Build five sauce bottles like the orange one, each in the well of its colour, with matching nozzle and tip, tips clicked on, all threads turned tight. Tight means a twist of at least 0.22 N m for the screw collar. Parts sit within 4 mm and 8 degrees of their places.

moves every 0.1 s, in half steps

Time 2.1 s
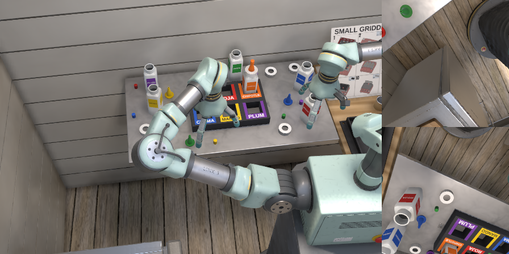C555 R597810487500600500400500497142t500418647i571541647m429541647e667747484 L508803466500600500600500504142t500582647i571459647m429459647e469754408

R503498497 L503496497
hold
L501496496
L498498496500498500500
L494498492501496498500
L491498489501494498500
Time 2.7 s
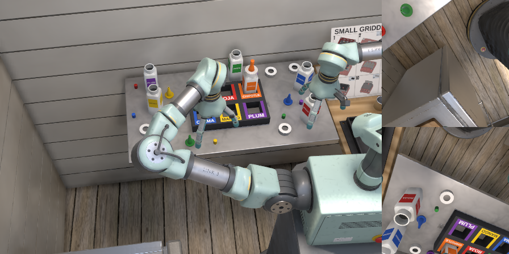C555 R597810487500600500400500497142t500418647i571541647m429541647e667747484 L507803466501600500600499505142t500582647i571459647m429459647e469754408

L489498488503494497500e494508482
L486498486503492497500e494510479
L485498484503492497500e494512476
L484500481503490497500e492516475
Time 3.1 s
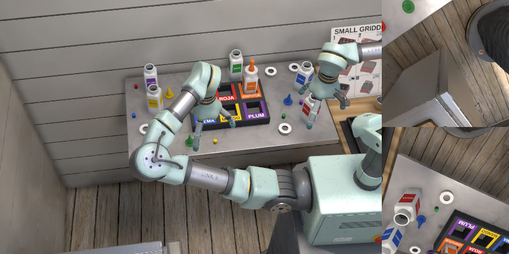C555 R597810487500600500400500497142t500418647i571541647m429541647e667747484 L504803464503600502600497510142t500582647i571459647m429459647e467757404

L483502480504490495500e491522474
L483502480504490495500e488528471
L483504480504490493500e488532474
L484508481504490493500e488536474
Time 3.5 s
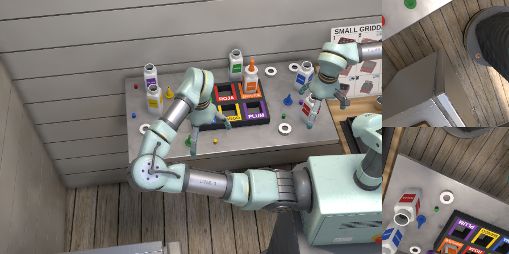C555 R597810487500600500400500497142t500418647i571541647m429541647e667747484 L501804461506600504599493515142t500582647i571459647m429459647e466761399

L487510484503490490500e488538477
L490512484503492490500e488544480
L493512486503494490500e489546485
L499514489503494490500e489548491
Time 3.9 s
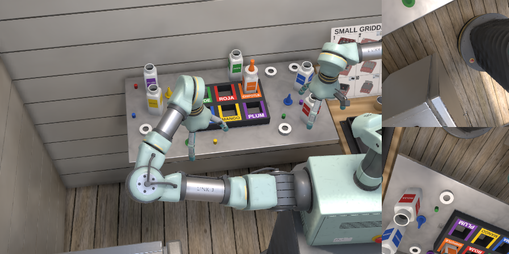C555 R597810487500600500400500497142t500418647i571541647m429541647e667747484 L499807459512599507597486520142t500582647i571459647m429459647e463769395

L502516491503496490500e490548497
L507516495503498490500e490550505
L510516501503500490500e491550511
L515514504503502490500e492550519
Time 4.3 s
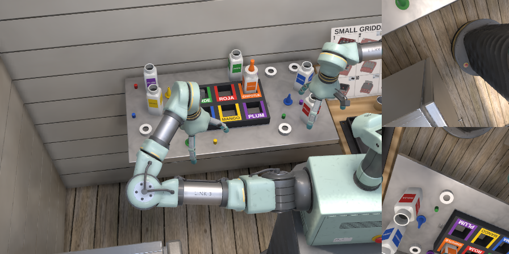C555 R597810487500600500400500497142t500418647i571541647m429541647e667747484 L500810459519598509596480521142t500582647i571459647m429459647e462777394

L518512507502504491500e492548525
L521510510502506491500e493544533
L525508511502506494500
L527504515501508496500
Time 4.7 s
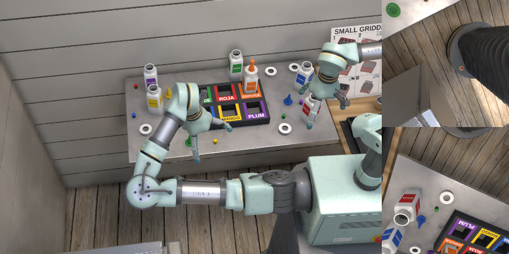C555 R597810487500600500400500497142t500418647i571541647m429541647e667747484 L503812461524597510595475518142t500582647i571459647m429459647e461785398

L528500516503508497500
L530496517503510500500e503524549
Re499498502 L530492517504510501500e502512547
Re497498500 L530490517503510503500e504504548
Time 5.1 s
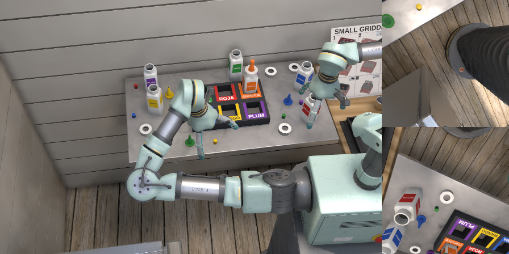C555 R597810487500600500400500497142t500418647i571541647m429541647e667747484 L508812465525596510596474512142t500582647i571459647m429459647e461788406

L528488516502510504500e506498545
L527484515502510507500e508494546
L525482514502510507500e508490543
L524482512504508508500e507488538
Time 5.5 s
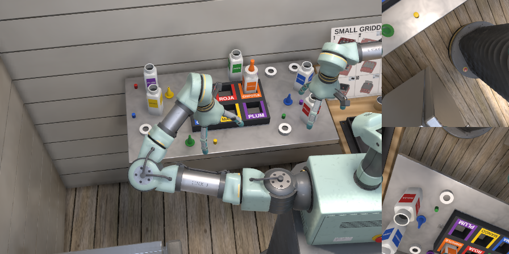C555 R597810487500600500400500497142t500418647i571541647m429541647e667747484 L512810467522597509597478506142t500582647i571459647m429459647e462787414

L519482511504508508500e509484536
L518482510504506508500e508480531
L516482509502506507500e506478524
L513482506502504507500
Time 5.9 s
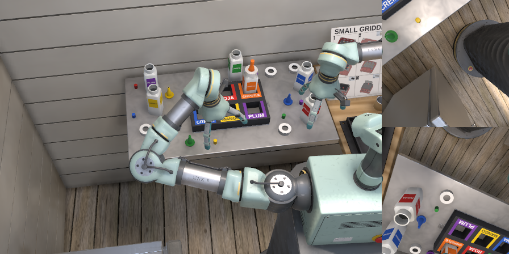C555 R597810487500600500400500497142t500418647i571541647m429541647e667747483 L515807470518598510598482502142t500582647i571459647m429459647e463784419

L512484505502504507500
L510486503502504507500
L509488502502502507500e505486515
L508490499500502506500e505484512
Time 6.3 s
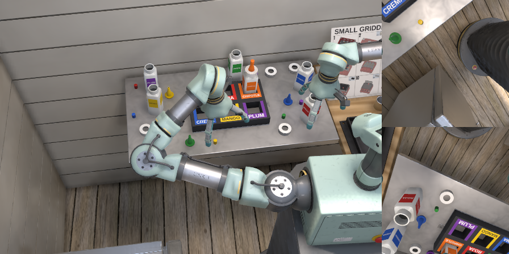C555 R597810487500600500400500497142t500418647i571541647m429541647e667747483 L516805471514598511599486500142t500582647i571459647m429459647e464782422

L506490500
hold
hold
hold
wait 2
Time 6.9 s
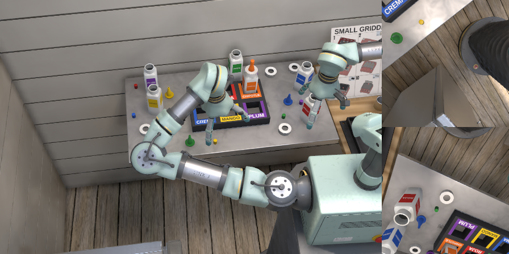C555 R597810487500600500400500497142t500418647i571541647m429541647e667747483 L516804471513599511599487499142t500582647i571459647m429459647e464780422

L504496495
L507494495
hold
hold
L503496497
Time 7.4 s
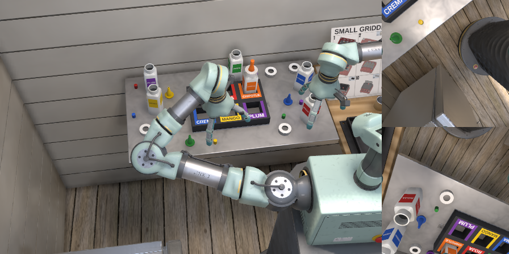C555 R597810487500600500400500497142t500418647i571541647m429541647e667747483 L516804470513599511599487499142t500582647i571459647m429459647e464780423

hold
hold
B502503501
B508510502
B516521504
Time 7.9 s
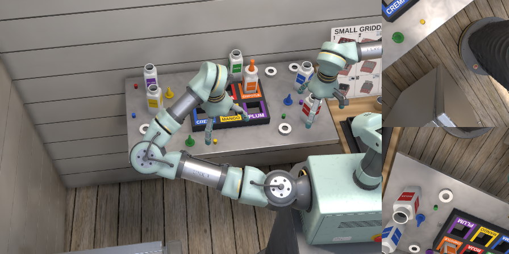C555 R595810488500600500400500496142t500418647i571541647m429541647e665747485 L515803471512599511599487500142t500582647i571459647m429459647e462780423

L493502505500500500500 B523532506
B529541508
B534547510
B536550510
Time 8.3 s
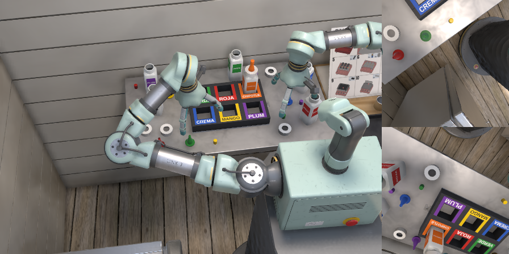C555 R572811502500600500400500494142t500418647i571541647m429541647e645747498 L492804483512599511599487503142t500582647i571459647m429459647e445780432

B536550510
B534547509
B530542509
B524534507
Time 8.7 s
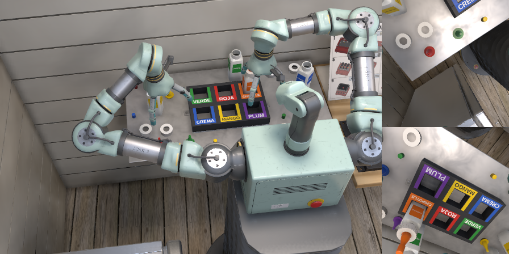C555 R549811514500600500400500491142t500418647i571541647m429541647e622747512 L469804493512599511599487505142t500582647i571459647m429459647e422780441

B517524505
B509513502
hold
hold
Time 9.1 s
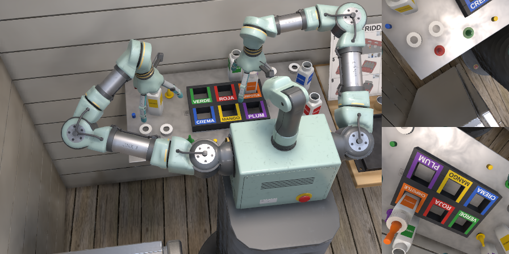C555 R543810516500600500400500490142t500418647i571541647m429541647e615747517 L464804495512599512599487506142t500582647i571459647m429459647e415780444

hold
hold
hold
hold
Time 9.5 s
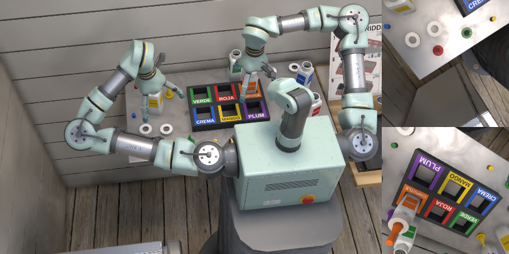C555 R543810516500600500400500490142t500418647i571541647m429541647e614747517 L464804495512599512599487506142t500582647i571459647m429459647e415780443

hold
hold
hold
hold
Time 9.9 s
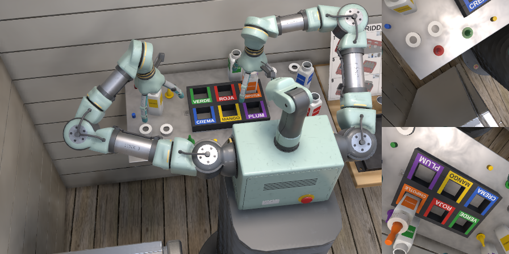C555 R544810516500600500400500490142t500418647i571541647m429541647e614747517 L464804495512599512599487506142t500582647i571459647m429459647e415780444

hold
hold
R513502509t500504500i497498500m503498500 L512502510502504501500t500496500i496502500m504502500
R533506520500498500500t500512500i490494500m510494500 L528504526502512501500t500488500i489506500m511506500
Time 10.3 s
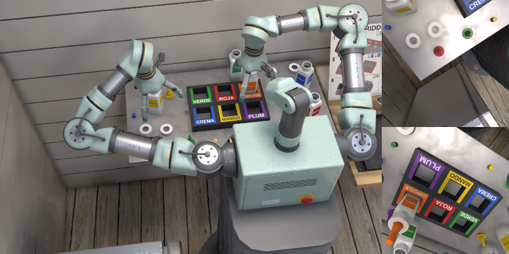C555 R544811517500600500400500490142t500421647i569540647m431540647e614747517 L465804496512599512599487504142t500579647i568460647m431460647e415780444

R561512539i490494500m510494500 L551510551502522504500t500488500i490506500m510506500
R583516557500496500500t500510499i491495499m509495499 L571516574502530507500t500490500i491506500m509506500
R599522571500496500500t500506500i491495500m509495500 L585520591505540510500t500494500i491506500m509506500
R606524577500494500500t500505500i490495500m510495500 L589522599505546510500t500495500i490506500m510506500
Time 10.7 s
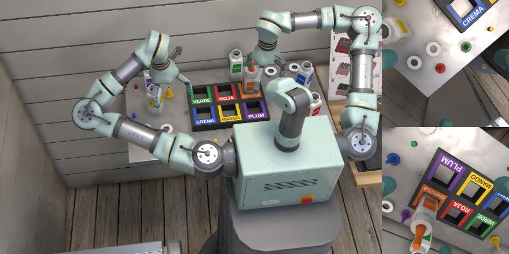C555 R558814527500600500401500488114t500434647i556532647m444532647e626749517 L476807508510599511599492486113t500566647i556468647m444468647e420778459

R608524576500494500500t500505500i490494500m510494500 L590524601505550510500t500495500i490505500m510505500
R608524576500494500500t500506500i490494500m510494500 L589524599505552510500t500494500i490505500m510505500
R608524576501494498500t500508500i490494500m510494500 L590524598507554511500t500493500i490505500m510505500
R610524578501494498500t500508500i490494500m510494500 L592524599507556511500t500492500i490506500m510506500
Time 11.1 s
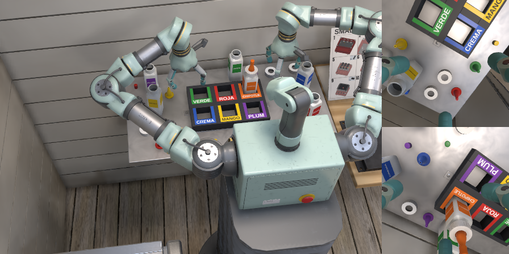C555 R576818541500600499401500484090t500442647i544525647m456525647e640754516 L491812526508599511590498456091t500559647i544475647m456474647e431776479

R610526578500494500500t500509500i490494500m510494500 L592522602505558512500t500491500i490506500m510506500
R610528578502494501500t500508500i490494500m510494500 L592522602504558511500t500491500i490506500m510506500
R604534575502494501500t500509500i490494500m510494500 L590522601504558511500t500491500i490506500m510506500
R598538570501494498500t500510500i495497500m505497500 L590524601504558511500t500490500i495503500m505503500
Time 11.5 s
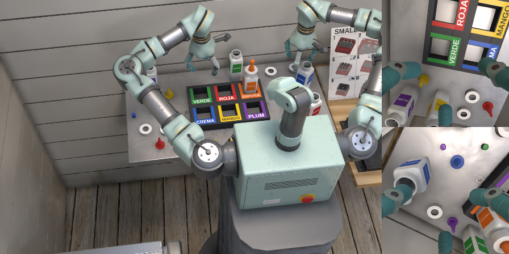C555 R594824554499600499402499481065t500452647i532519647m468519647e651758513 L506816544504599510569504428065t500548647i532481647m468481647e447774495

R581540559501496498500t500512500i495497500m505497500 L589524599504556511500t500488500i495503500m505503500
R563540543t500512500 L589524599504556511500t500488500
R537532524t500505499i491495498m509495498 L588526601505554510500t500489497i484509495m516509495
R519522511t500517495i476486490m524486490 L586528599504552508500t500497500i499500500m501500500
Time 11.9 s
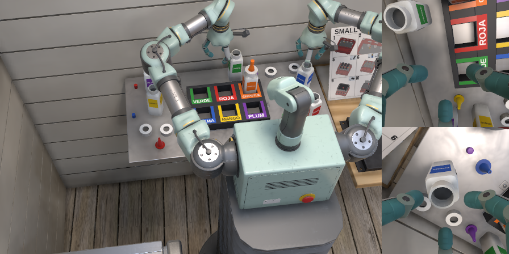C555 R604831562500600499402500479047t500464646i526515646m474515646e655763513 L522821562501599510542508410042t500533646i523486645m477486645e466772507

Rt500503500i501501500m499501500 L584532595502550510500t500499500e639520553
Rt500500501 L580536589501546508500i507496502m493496502e644524544
L567540575502538507500
L551540557502528504500
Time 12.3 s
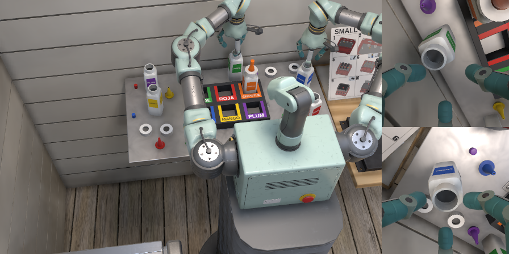C555 R605832562500600500402500479049t500467646i528516646m472516646e655764513 L535828577499600510517510402051t500534646i529483647m471483647e489774515

L530532533503518503500
L514522514502510501500
R495496496500498500500 L500512503
hold
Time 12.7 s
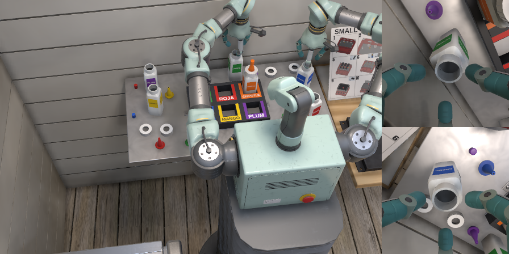C555 R605832562500600500402500479050t500467646i529517647m471517647e655764513 L538832580499599510511510401051t500534646i529483647m471483647e497777516

hold
hold
hold
hold
hold
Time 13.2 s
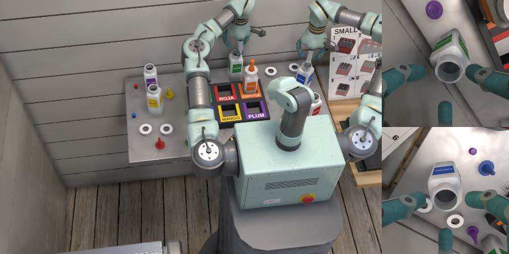C555 R605832562500600500402500479051t500467646i529517647m471517647e655764513 L538832581499599510511510401051t500534646i529483647m471483647e497777517

R497494495 L495498493
hold
L494498495
hold
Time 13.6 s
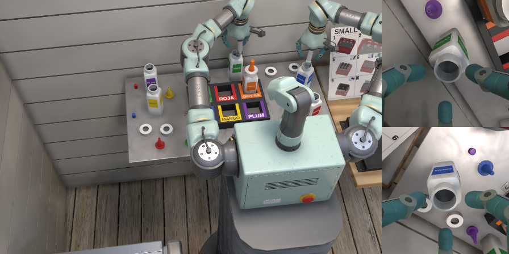C555 R605832562500600500402500479051t500467646i529517647m471517647e655764513 L537832580499599510511510401051t500534646i529483647m471483647e497777516

hold
hold
L500506494
L501514496
L501526496
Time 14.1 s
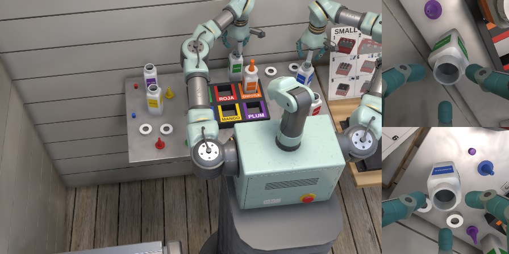C555 R605832562500600500402500479051t500467646i529517647m471517647e655764513 L537834580499599510511510401051t500534646i529483647m471483647e496778517

L501534496
L500536494
L498532496
L498520496
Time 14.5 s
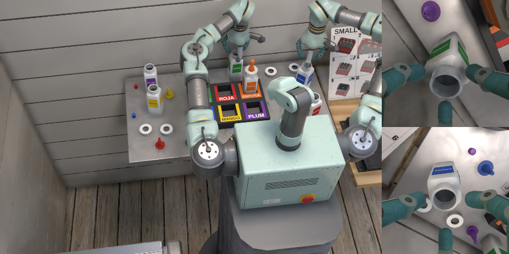C555 R605832562500600500402500479051t500467646i529517647m471517647e655764513 L538840580499599510511510401051t500534646i529483647m471483647e496782517

L498512496
hold
hold
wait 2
Lt500495500i495503500m505503500
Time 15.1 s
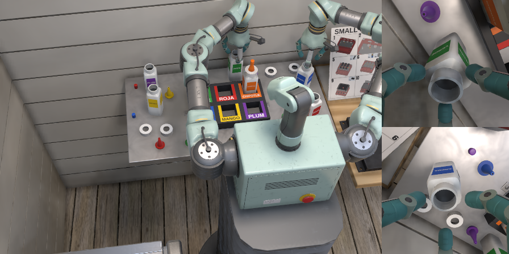C555 R605832562500600500402500479051t500467646i529517647m471517647e655764513 L538841580499599510511510401051t500534646i529483647m471483647e496783517

hold
L497496497500498500500t500495500
Lt500495500i495503500m505503500
Lt500495500i495503500m505503500
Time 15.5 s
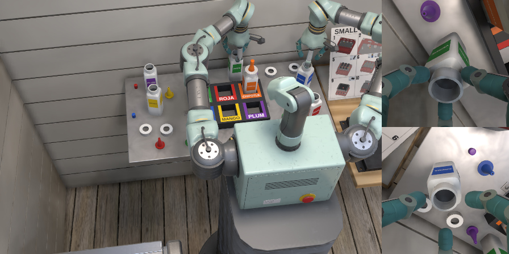C555 R605832562500600500402500479051t500467646i529517647m471517647e655764513 L538841580499599510512510401039t500528646i524486647m476486647e496783517

L498494496500498500500t500495500i495503500m505503500
L498482496t500499500i499501500m501501500
L495462493501494498500t500494498i492505496m509505496
L486440486501478498500t500488495i484510492m516510492
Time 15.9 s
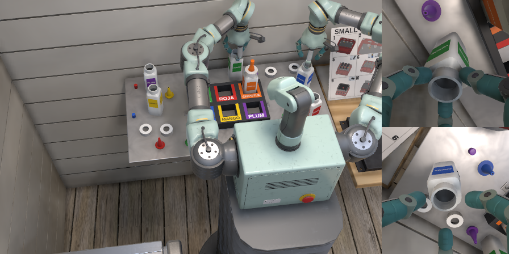C555 R605832562500600500402500479051t500467646i529517647m471517647e655764513 L538839580498599510513510401034t500526647i521488647m478487647e496781517

L474424475500454500500t500483492i479512488m521513488
L452424454500430500500i480511489m520512489
L433430437500410500500e428468483
L413446423500396500500
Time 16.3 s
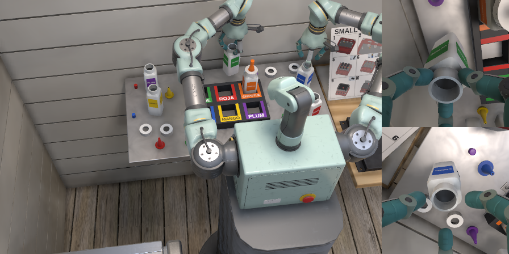C555 R605832562500600500402500479051t500467646i529517647m471517647e655764513 L531827574495599510546511412031t500524646i520488646m480489646e488774515

L404458416500386500500
L398470410500382500500
L399476412498384499500
L408486417498398499500
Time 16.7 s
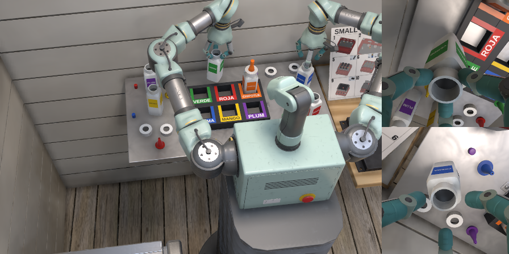C555 R604832562500600500402500479051t500467646i529517647m471517647e655764513 L515821560491599505591511460031t500524646i520487646m480489646e469772509

L421498430497416500500
L443518446499438502500i482515490m519509491e447532479
L463530466499454502500e468536488
L483532483500472500500e486534498
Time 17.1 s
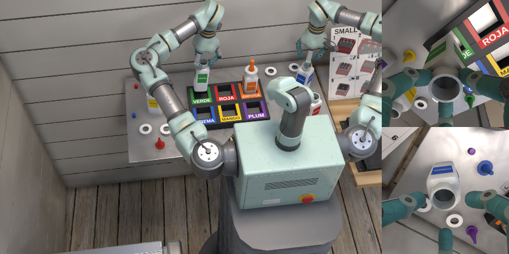C555 R604831562500600500402500479051t500467646i529517647m471517647e655764513 L503823550490599500599510500031t500524646i520487646m481489646e458775504

L494524492e496522502
L500512497e502516504
Le505506504
hold
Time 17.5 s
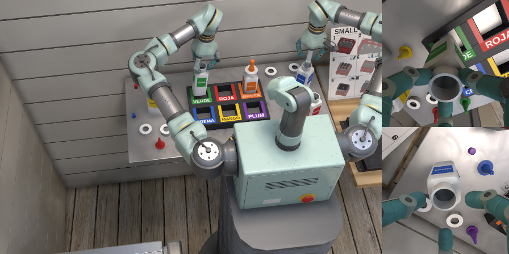C555 R604832562500600500402500479051t500467646i529517647m471517647e655764513 L503827550490599499599510507031t500524646i520487646m481489646e456778503

Li482515489m517509491
hold
hold
hold
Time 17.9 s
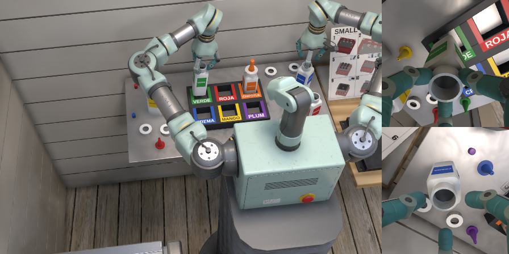C555 R604831562500600500402500479051t500467646i529517647m471517647e655764513 L503827550490599499599510506031t500525646i521488646m482489646e457778503

hold
hold
L501498498
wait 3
R500506497 L495500496501502496500
R500516497 L494504495504502493500i482516489m516509492
